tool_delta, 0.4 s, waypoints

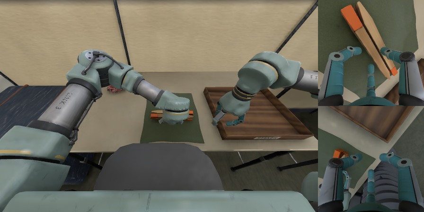R 269 395 251, 0 100 0, 0 0 -100, 47, tips 0 -32 147, 27 16 146, -27 16 146. L 59 481 324, 1 89 45, 2 -45 89, 52, tips 0 34 147, 29 -17 146, -30 -17 146. Base. Head 0 50. Camera 528, 0 77 64, 100 0 0

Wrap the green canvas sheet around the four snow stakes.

R417532556500500503501t500500500i500500500m500500500 L544488457530500500488t500494499i493504499m507504499 B500500500
